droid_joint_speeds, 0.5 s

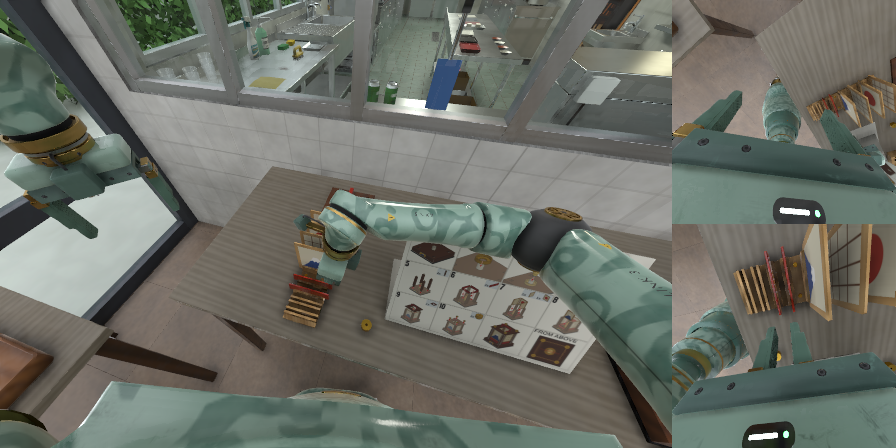R joints 74 13 -89 104 -144 100 -18, 371 39 942, 3 15 -99, 98 -20 0, 19. L joints 124 80 -105 124 -120 122 -143, 349 364 1137, 0 0 -100, 57 -82 0, 110. Torso joints 381. Base. Camera 128 7 1413, 64 5 -77, 8 -100 0

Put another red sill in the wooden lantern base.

[-0.13, -0.58, -0.08, -0.78, -0.02, -0.20, -0.04, 0.83, 0.00, 0.00, 0.00, 0.00, 0.00, 0.00, 0.00, 0.00, 0.000, 0.000, 0.000, 0.000]
